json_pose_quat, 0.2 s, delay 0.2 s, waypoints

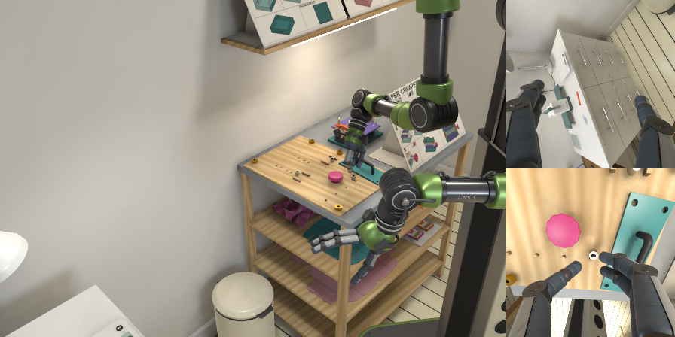R 197 -423 69, 0 0 -100, -69 -73 0, 25, tips 0 -22 145, 12 21 146, -12 21 147. L 416 192 198, 76 -7 -65, -64 6 -76, 126, tips 0 75 145, 12 -74 147, -12 -74 147. Base. Camera 657 1027 996, -6 -85 -52, -99 10 -6
{"right": {"position": [0.197, -0.423, 0.069], "rotation": [0.001, -0.929, 0.370, 0.002], "gripper": 0.025, "thumb": [0.000, -0.022, 0.145], "index": [0.012, 0.021, 0.146], "middle": [-0.012, 0.021, 0.147]}, "left": {"position": [0.416, 0.192, 0.198], "rotation": [0.285, -0.612, 0.669, -0.310], "gripper": 0.126, "thumb": [0.000, 0.075, 0.145], "index": [0.012, -0.074, 0.147], "middle": [-0.012, -0.074, 0.147]}, "base": [0.000, 0.000, 0.000]}

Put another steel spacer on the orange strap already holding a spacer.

{"right": {"position": [0.196, -0.423, 0.040], "rotation": [0.003, -0.927, 0.375, 0.002], "thumb": [0.000, -0.021, 0.145], "middle": [-0.012, 0.021, 0.146]}, "left": {"position": [0.416, 0.191, 0.198], "rotation": [0.282, -0.613, 0.669, -0.310]}}
